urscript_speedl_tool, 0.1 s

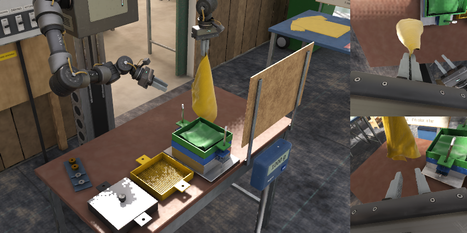R -42 816 1479, 87 49 -6, -7 1 -100, 28. L 133 654 1502, 0 100 0, -89 0 -46, 2. Base. Camera 1049, 0 55 83, 100 -1 0

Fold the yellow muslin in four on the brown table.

speedl(in_tool([0.030, -0.026, 0.030, -0.32, -0.08, 0.18]), a=5) # right
rq_move(189) # right
speedl(in_tool([0.042, -0.007, -0.005, 0.01, 0.07, -0.49]), a=5) # left
rq_move(255) # left
set_base([0.000, 0.000, 0.00])
